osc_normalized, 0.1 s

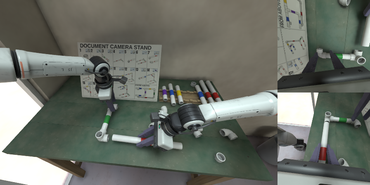R 348 -58 46, 16 54 -83, 95 -30 -1, 26. L 556 57 72, 13 -4 -99, -99 10 -13, 52. Base. Head -10 44. Camera 150 -15 537, 71 -12 -69, -17 -98 0

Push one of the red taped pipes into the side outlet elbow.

[0.002, 0.005, -0.010, 0.000, 0.000, 0.000, 1.00, -0.043, 0.027, 0.007, -0.003, 0.005, 0.111, 0.19, 0.000, 0.000, 0.000, 0.000, 0.000]
